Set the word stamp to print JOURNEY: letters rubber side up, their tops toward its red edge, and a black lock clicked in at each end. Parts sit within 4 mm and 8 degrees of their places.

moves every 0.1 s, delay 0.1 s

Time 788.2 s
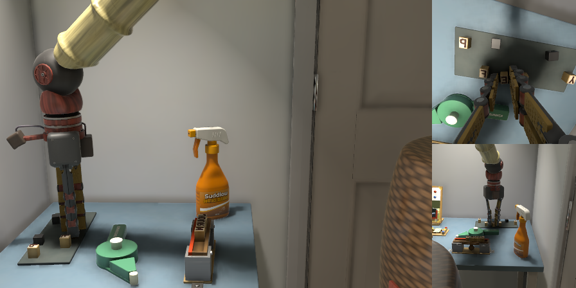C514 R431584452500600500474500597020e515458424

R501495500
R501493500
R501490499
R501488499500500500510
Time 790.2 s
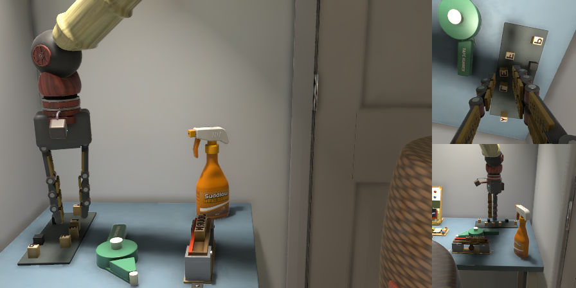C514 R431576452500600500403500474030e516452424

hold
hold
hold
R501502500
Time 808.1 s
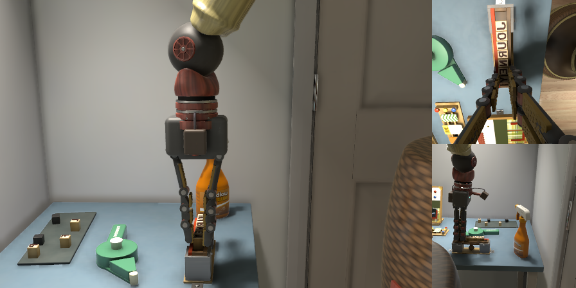C514 R491574421499600491600500496015e556426408

hold
R500495500
R501490500500500500500
R500483501
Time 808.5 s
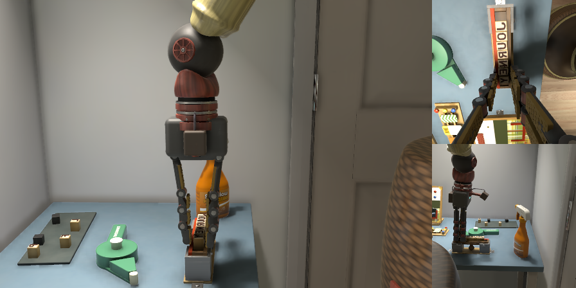C514 R491574421499600491600500496023e556426409

R498476501
R493477504500502500507
R487486509500504500500
R476495516500507500500
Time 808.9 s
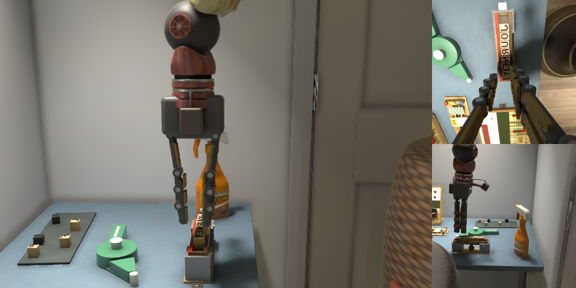C514 R488566422499600491600500494023e559422408

R467500522501511499500
R460500526501516500500
R458500528501519500500
R457500528501520501500
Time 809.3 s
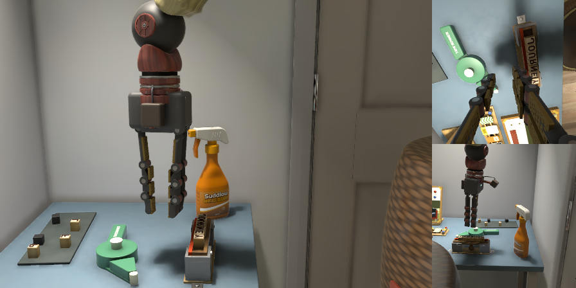C514 R473566432499600492597499475030e550426412

R457501528502521501500
R457502528502522500500
R457502528502521500500
R457503528501521501500
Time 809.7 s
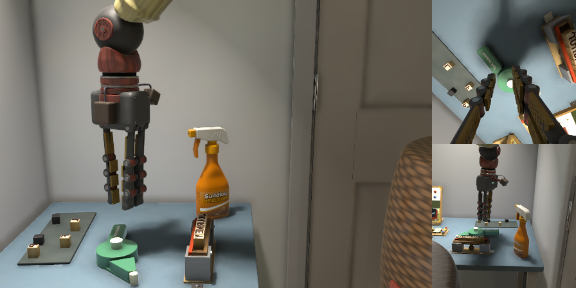C514 R455567445498600494584499446030e537435419

R457504528501521501500
R458506528502522500500
R458507527502522500500
R460508525502521501500
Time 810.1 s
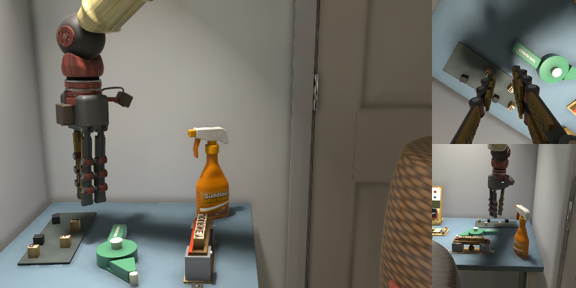C514 R436570457497600496563499423030e524446426

R464509523501520501500
R470509519501518500500
R476508515501515500500
R483505511501511501500
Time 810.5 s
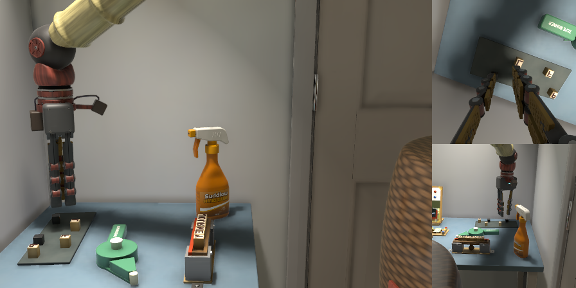C514 R421574467498600498539499408030e513462432

R490503507501507501500
R496500503501504501500
hold
R500497499
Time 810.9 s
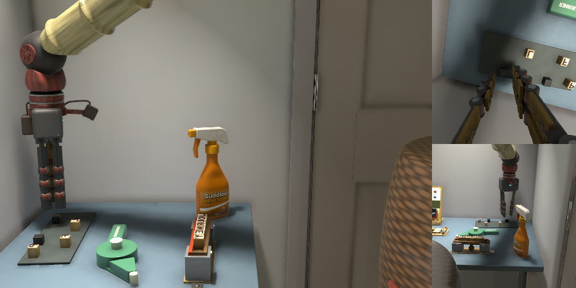C514 R417576470497600499530499405030e510468433

hold
hold
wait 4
R502501499
R502506499500499500500
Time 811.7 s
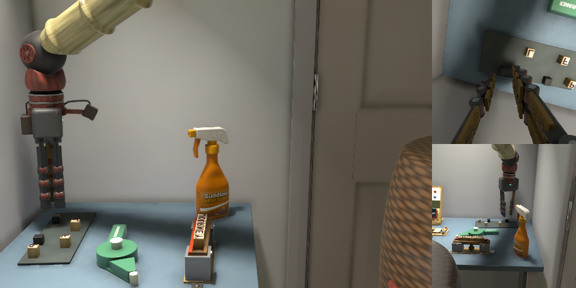C514 R416576469497600499530500405030e510468433

R502512499500498500500
R501513499
R502511499
R501506499
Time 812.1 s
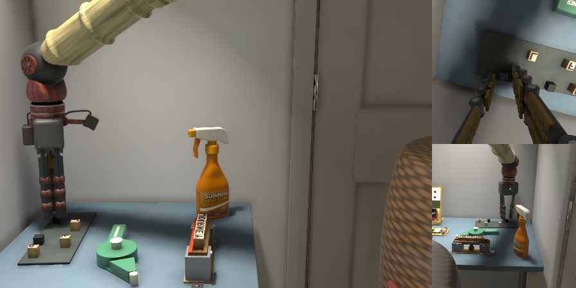C514 R417582469497600499532500405030e509471434

hold
hold
R502498499500499500470
R502498499
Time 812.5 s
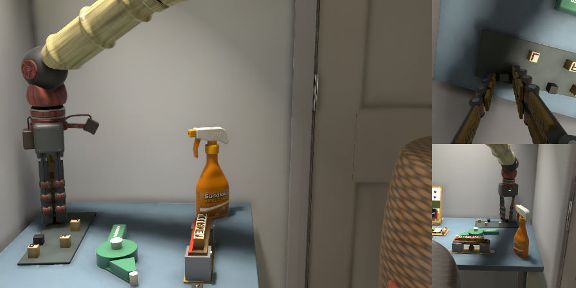C514 R417583469497600499532500405030e509473434

hold
hold
hold
hold
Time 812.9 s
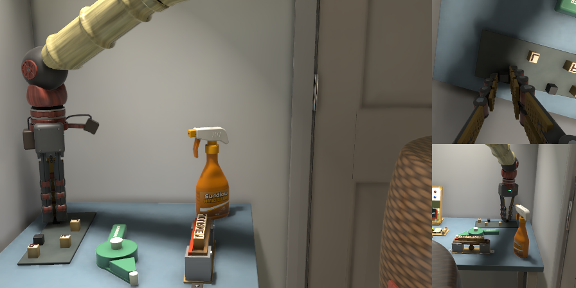C514 R417583469497600499533500405017e509473434

hold
hold
hold
hold
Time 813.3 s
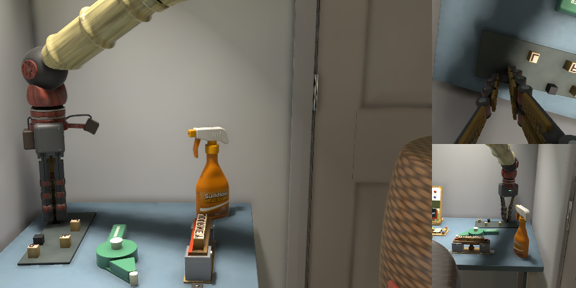C514 R417583469497600499533500405015e509473434

hold
hold
R501493499
R501486499
R502474499
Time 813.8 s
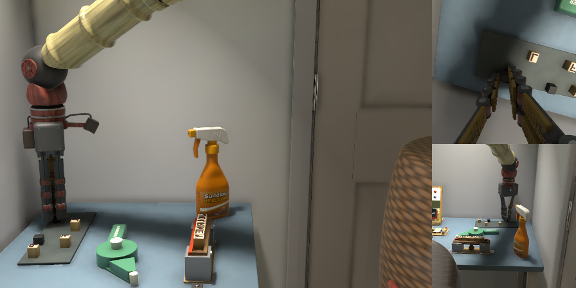C514 R417582469497600499533500405015e509472434

R505466499500501500500
R512464497500505500500
R522469493500510500500
R534477489500517500500
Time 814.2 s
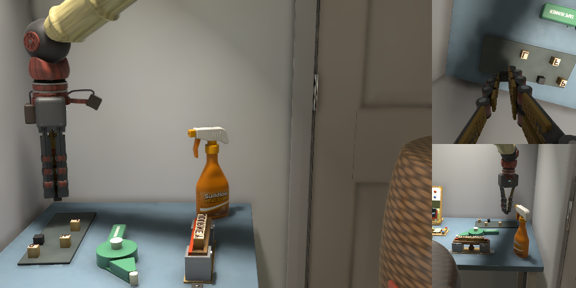C514 R420570468496600499528500404015e512462433

R544484486500524499500
R550492484500531499500
R550496484500536499500
R551499485501537499500
